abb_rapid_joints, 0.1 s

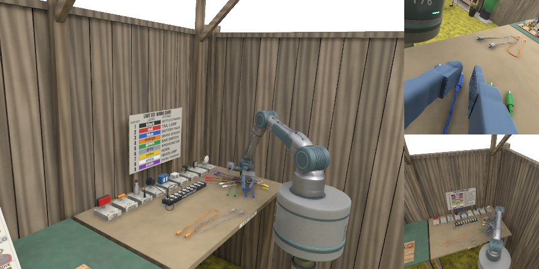R joints 37 68 88 29 90 4, 408 -133 884, -36 86 -36, 90 42 12, 16. Torso joints 257. Base. Camera -196 1503 1619, 48 -85 -23, -87 -50 5
MoveAbsJ [36.7,67.7,88.4,28.7,89.8,4.3], vmax, fine, tool0;
g_MoveTo 15.6;
Set_torso [257.4];
Set_base [0.0,0.0,0.0];

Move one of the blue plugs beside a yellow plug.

MoveAbsJ [36.8,68.3,90.4,29.3,87.0,3.5], vmax, fine, tool0;
g_MoveTo 15.4;
Set_base [0.0,-0.3,0.0];
